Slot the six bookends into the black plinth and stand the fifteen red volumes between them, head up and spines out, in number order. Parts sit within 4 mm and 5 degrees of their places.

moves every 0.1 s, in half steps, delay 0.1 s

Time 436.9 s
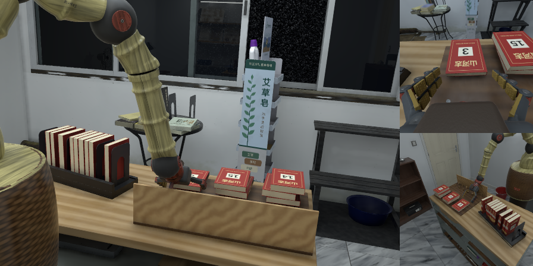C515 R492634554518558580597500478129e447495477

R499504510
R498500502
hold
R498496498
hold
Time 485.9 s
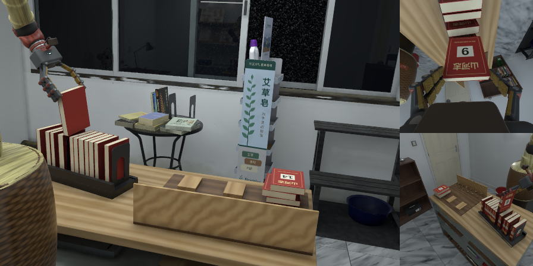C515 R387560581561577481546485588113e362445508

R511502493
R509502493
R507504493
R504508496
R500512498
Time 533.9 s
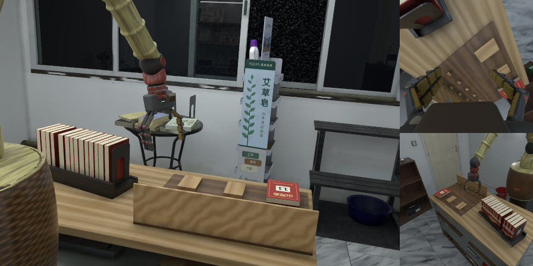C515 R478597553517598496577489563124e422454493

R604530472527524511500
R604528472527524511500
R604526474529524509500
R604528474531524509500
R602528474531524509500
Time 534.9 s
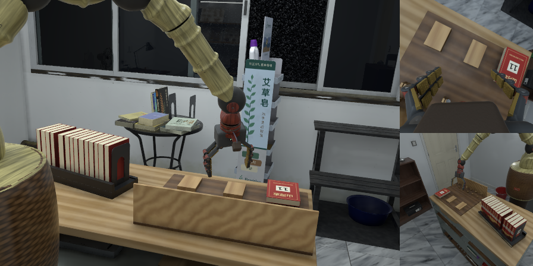C515 R534613540505590543598487516124e462480473

R594520479535520505500
R594520477535520505500
R594518477535520507500
R592518477537520507500
R586516480535520505500
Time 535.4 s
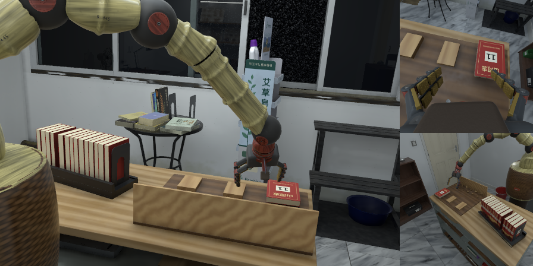C515 R559619534509576565600493495124e475503461

R577514483531518505500
R561508488526514504500
R545508490522510502500
R529504493516508500500
R518500496510506501500
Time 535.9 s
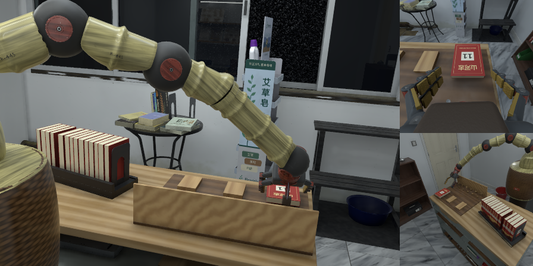C515 R576623530515560579598500481124e481522455

R506496501
hold
hold
hold
hold
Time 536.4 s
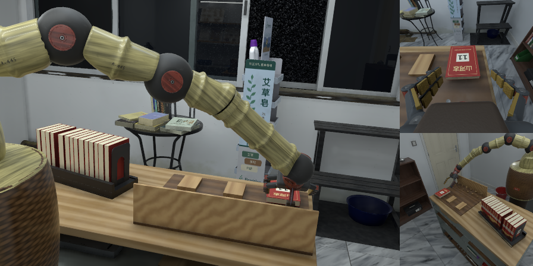C515 R578624530516558580598501479124e481524454

hold
hold
R492494499
R490494501
hold
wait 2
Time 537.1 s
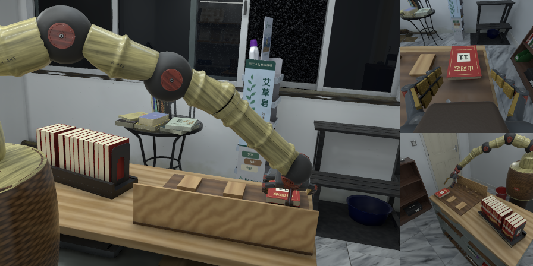C515 R577624530517558580598501479124e481523455

hold
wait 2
R494500497500500498505
R492510497
R490522499
R488532503
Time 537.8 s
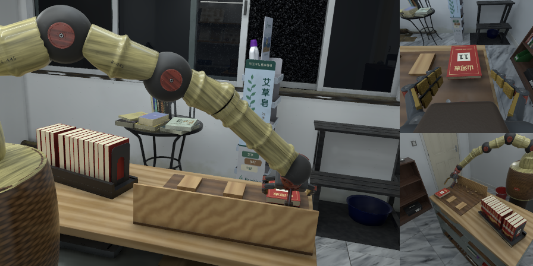C515 R577625530517558580598500479124e481525455

R489536509
R491536515
R498526520
R500518520
R500508516
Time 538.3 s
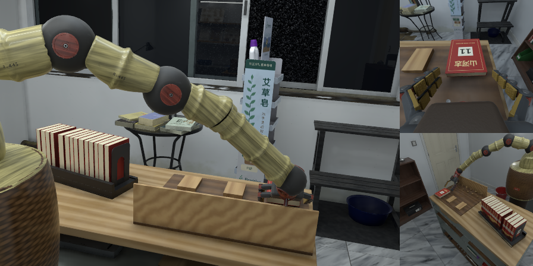C515 R576634533516558580598500480129e481532457

R499502510
hold
hold
hold
R496496498
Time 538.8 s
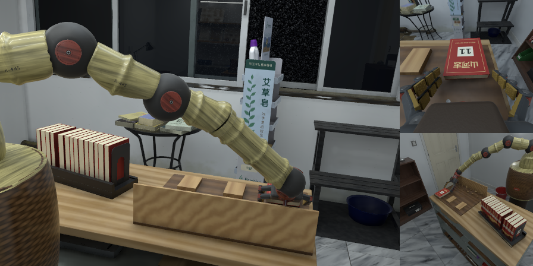C515 R576636536517558580598500479129e480535458

R496496498502500500460
R496496498502500500460
R496494498500500500460
R496494498
hold
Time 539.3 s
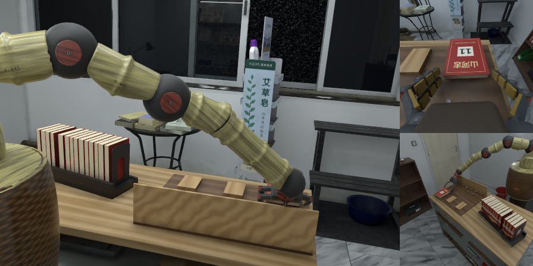C515 R576636536517557580598500479128e480536458

R496496498500500500460
R498494498500500500460
R496494498500500500460
R496494498500500500490
R496494498500502500490
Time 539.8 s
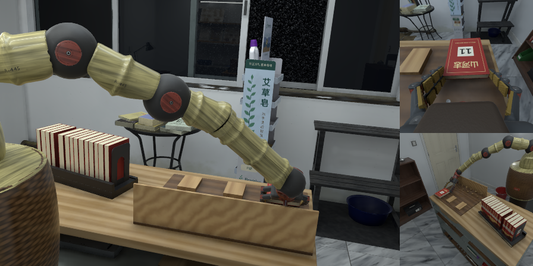C515 R576636536517558580598500479113e481536458

R496494498500500500490
R496492498498500500500
R498488498494500501500
R496480500488500501500
R496474502482500504500
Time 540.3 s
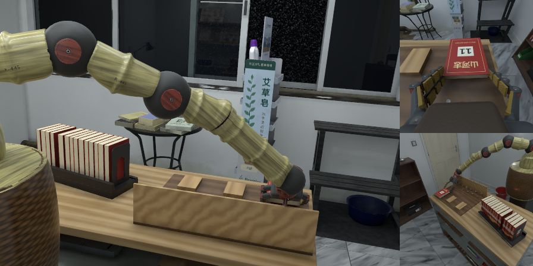C515 R576635536516560578598500479113e480534458

R497466506476500506500
R497460508471500507500
R499454514465500507500
R500450516463500508500
R500444518463500508500
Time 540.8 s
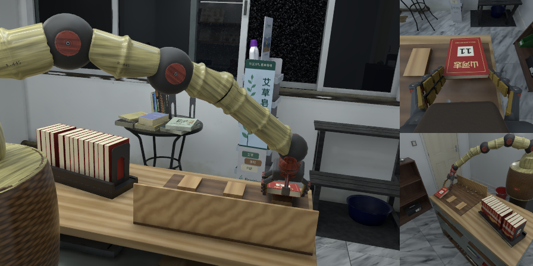C515 R577627539512580558598501479113e481519467

R496440516467500507500
R488436517470498505500
R473434517474496502500
R453432516478494500500
R435432518482490498500
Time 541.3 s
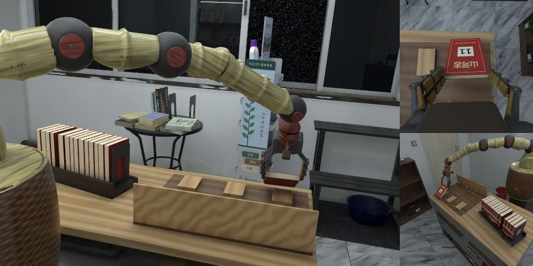C515 R573613544508593536598499482113e478508477

R415436518485486495500
R401440519487484495500
R391444518489482493500
R385448521489482495500
R383450521489480495500
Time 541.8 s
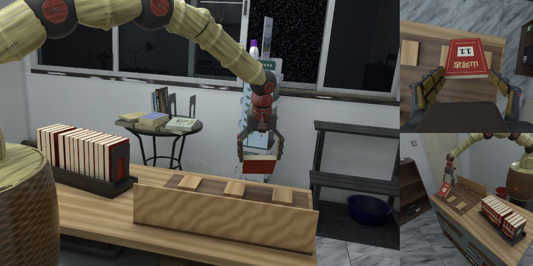C515 R550600549510596526599491495113e464480482

R383450521489480495500
R385448519489480493500
R385448519489482493500
R385446519489482495500
R385446521489482495500
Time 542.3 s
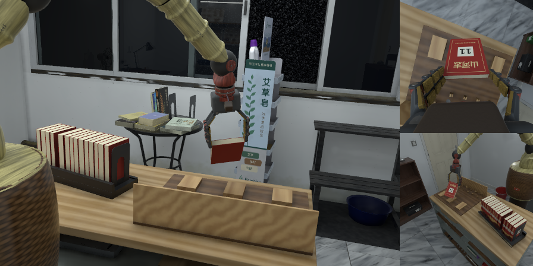C515 R525590553513597519598485511113e449463485

R387446521489482495500
R385446521489480493500
R385444519489480493500
R385444519489482495500
R387446519489482495500
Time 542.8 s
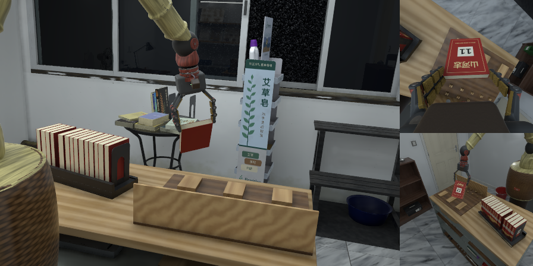C515 R498577559517598512594480528113e430448486

R387446519489480495500
R387446519489480493500
R385444519491482493500
R385444521491482493500
R385444519489482495500
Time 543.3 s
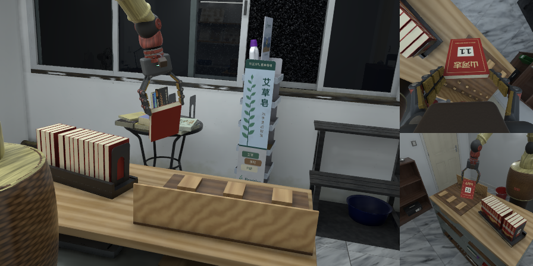C515 R467563564523597506586477546113e408435484

R387446521489482495500
R389446521489482493500
R387448521489482493500
R385452519489482495500
R385462519489480495500
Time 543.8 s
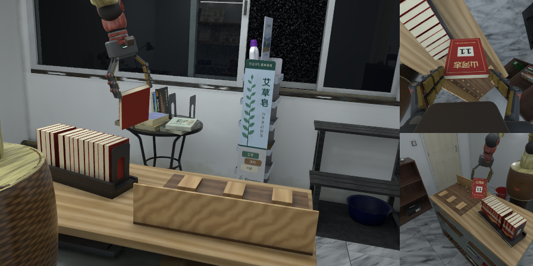C515 R440551570529596500576477561113e394430482

R385470519491480493500
R383480521491482493500
R383488521489482495500
R383498521489482495500
R383506521489482495500
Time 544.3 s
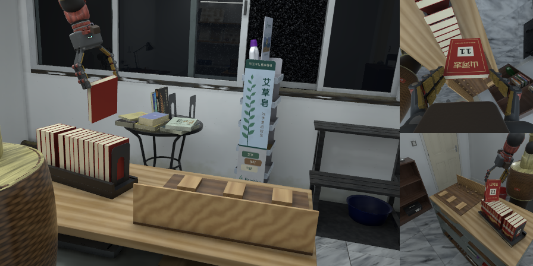C515 R411547575535594497563479575113e381430485

R385510521491482493500
R391512518491482495500
R407512515491484495500
R425512511494488497500
R444512507496492498500
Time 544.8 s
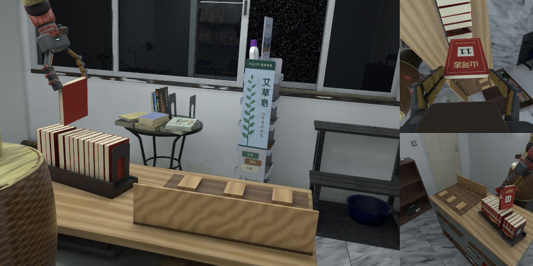C515 R385551581542591494551482584113e369435492

R462510504498494500500
R480506500498496500500
R494504499
hold
hold
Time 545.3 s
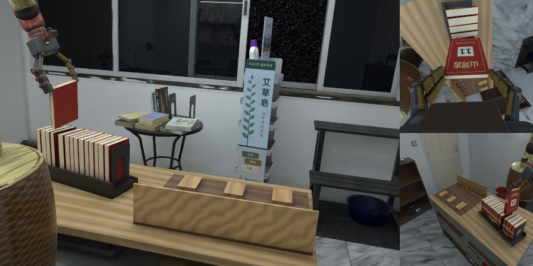C515 R379554582542590494548483586113e367437495

hold
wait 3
R506496495
hold
hold
hold
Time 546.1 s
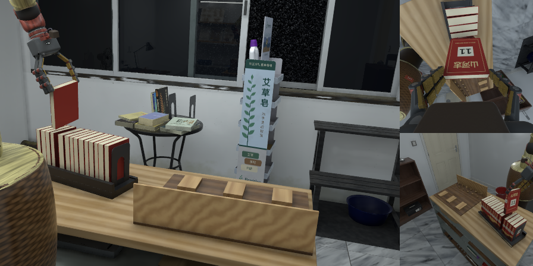C515 R380554581542590494548483586113e367437494

hold
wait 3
R504500500
R506506501500500502500
R506512503498498502500
R506512503
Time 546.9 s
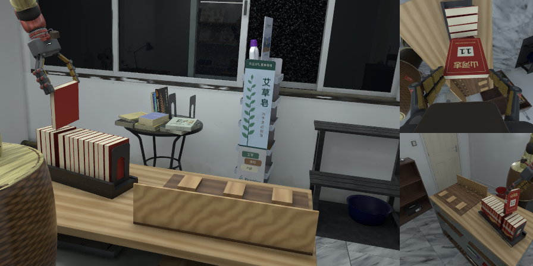C515 R381555582542591494548484586113e367438496

R508510499
R509508493
R511506489
R509506491
R500506498498500496500
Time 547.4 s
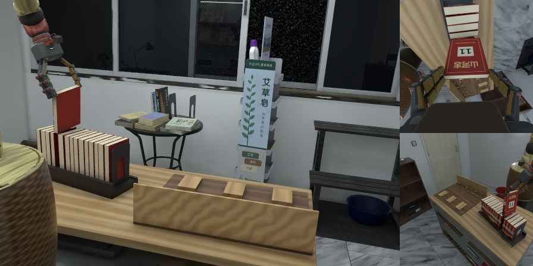C515 R382559582541591494547484587113e368439497

R486510505495500490500
R475514512492500483500
R469514513490500481500
R481508508493500487500
R494500501
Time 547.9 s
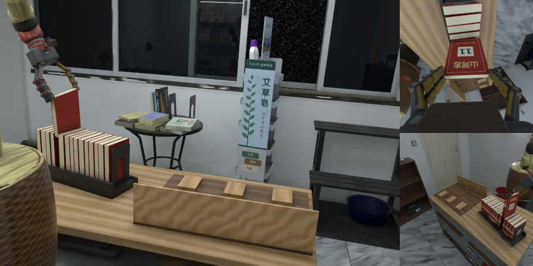C515 R377563584551585488546485588113e361447505

hold
hold
hold
hold
R498502500500500498500
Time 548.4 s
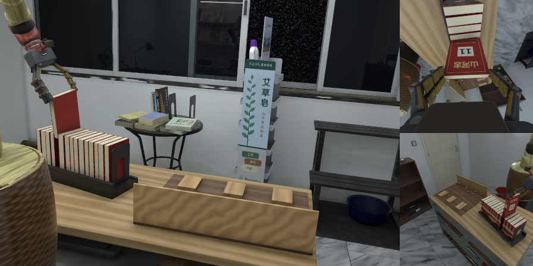C515 R378563584552585488546484588113e361446505

R496506500500500496500
R494516501497500494500
R492526501497500494500
R494542503497500494500
R494554503497500494500
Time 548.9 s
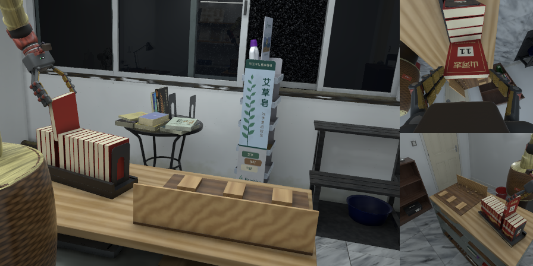C515 R376566585555583486545484588113e359450508

R496566500
R498574498500500498500
R502576496
R502572496
R502562496
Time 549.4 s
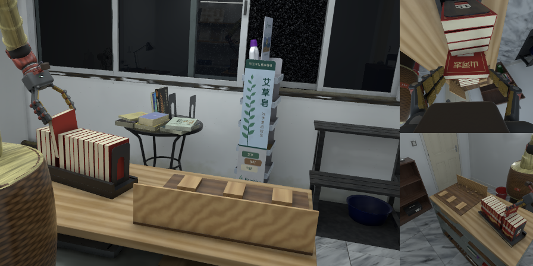C515 R375586586557581485545484588113e356463517

R502550496
R502536498
R502524498
R502512498
R502506496
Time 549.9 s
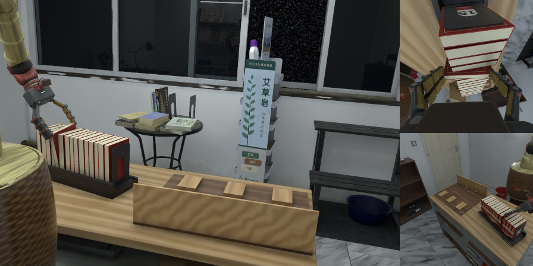C515 R375598586557581485545484588113e355469520

hold
hold
R502498496500500500511
R502496498
hold
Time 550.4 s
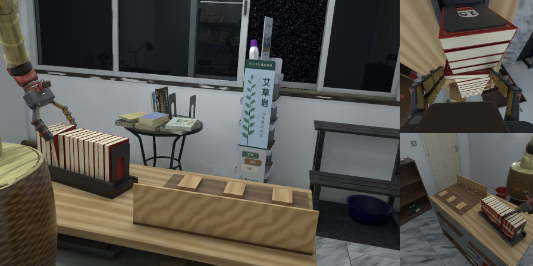C515 R375598586557581485545484588113e355469520

hold
R502494496
hold
R504496500
R506496503498500502500
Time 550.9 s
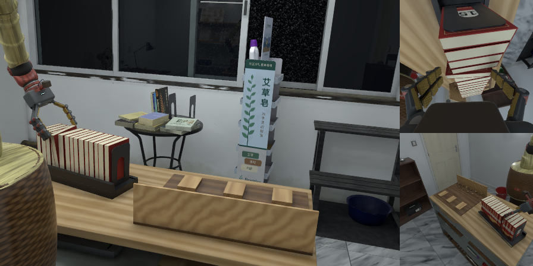C515 R375598586557581485545484588124e355469520

R509496509494500505500
R511494511490500505500
R513492513486500505500
R511490511485500507500
R509488509487500507500
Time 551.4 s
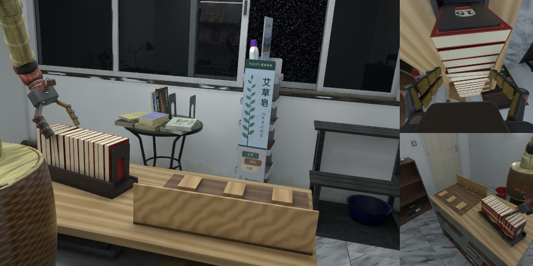C515 R377597589554581479545493589124e358472524

R506490503491500507500
R506490499
R504486498
R501478494
R501468492
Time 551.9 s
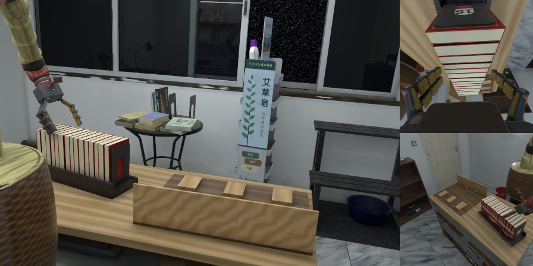C515 R378595590551582474546500589124e359472524

R502460480
R503454468
R502450454
R502446442
R503448429
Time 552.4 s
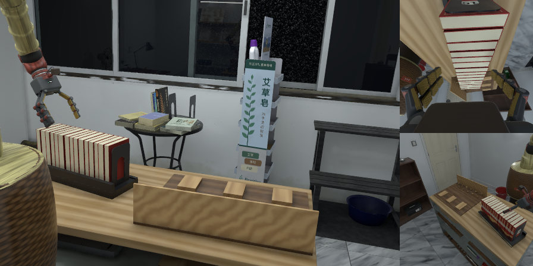C515 R378585583551582475545499589124e360461516

R504450419498500500500
R504452413
R504452413
R502456417
R501460424
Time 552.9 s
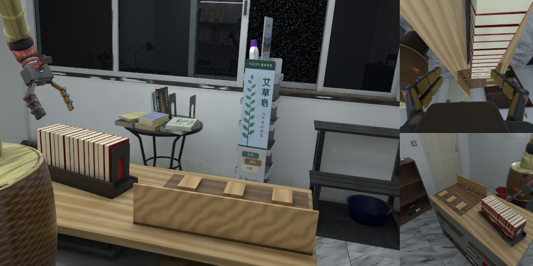C515 R378575565551582475545499589124e361447504

R502468436
R503474449
R503480466
R502486478
hold
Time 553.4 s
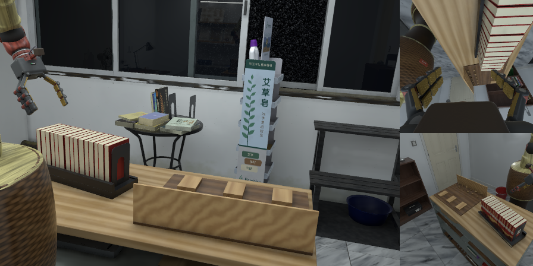C515 R378567551551582475545499589124e362438492

R501496494
hold
hold
hold
hold
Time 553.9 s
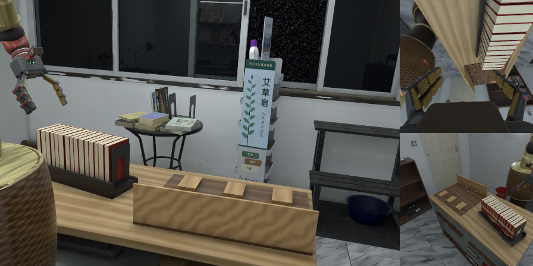C515 R378567550551582474545500589124e362438492

hold
hold
hold
hold
hold
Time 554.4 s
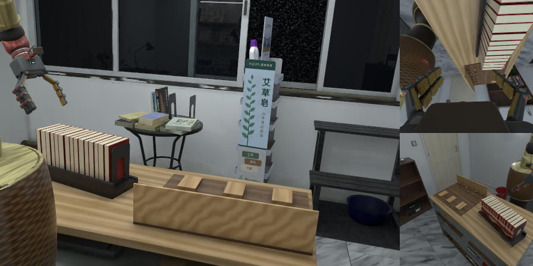C515 R378567550551582474545500589124e362438492

done
